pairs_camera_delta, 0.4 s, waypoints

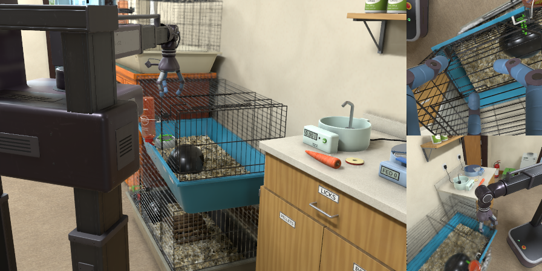R -147 -189 1809, -2 96 29, 56 -23 80, 66, tips 0 -48 147, 33 19 147, -33 19 147. Camera 1367, 1 -96 -29

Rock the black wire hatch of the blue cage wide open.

position x=+48 y=+2 z=-5 rotation rx=-0.7 ry=+35.1 rz=+10.4 grip=-37 thumb thumb_x=+0 thumb_y=+20 thumb_z=+0 index index_x=-17 index_y=-10 index_z=+0 middle middle_x=+17 middle_y=-10 middle_z=+0
